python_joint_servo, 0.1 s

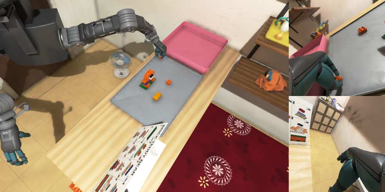R joints 97 16 -83 80 -119 84 -116, 636 10 1011, 0 0 -100, 100 0 0, 96, tips 15 -12 123, 21 106 124, 4 106 125, -13 107 122. L joints 149 58 82 94 -77 -54 -117, -11 809 811, -1 1 -100, -57 -82 0, 7, tips 15 -30 124, 15 -62 126, 6 -44 74, -10 -40 66. Torso joints 229. Base. Camera 950 424 1781, -53 16 -83, 21 98 5
right.servo_j([1.685, 0.271, -1.444, 1.392, -2.072, 1.459, -2.024])
right.gripper.move(0.096)
right.move_thumb(0.015, -0.012, 0.123)
right.move_index(0.021, 0.106, 0.124)
right.move_middle(0.004, 0.106, 0.125)
right.move_ring(-0.013, 0.107, 0.122)
left.servo_j([2.596, 1.006, 1.431, 1.640, -1.335, -0.949, -2.035])
left.gripper.move(0.007)
left.move_thumb(0.015, -0.030, 0.124)
left.move_index(0.015, -0.062, 0.126)
left.move_middle(0.006, -0.044, 0.074)
left.move_ring(-0.010, -0.040, 0.066)
torso.move(0.229)
base.move(0.000, 0.000, 0.000)

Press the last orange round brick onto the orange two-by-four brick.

left.gripper.move(0.001)
left.move_thumb(0.015, -0.034, 0.124)
left.move_index(0.016, -0.056, 0.125)
left.move_ring(-0.010, -0.041, 0.065)
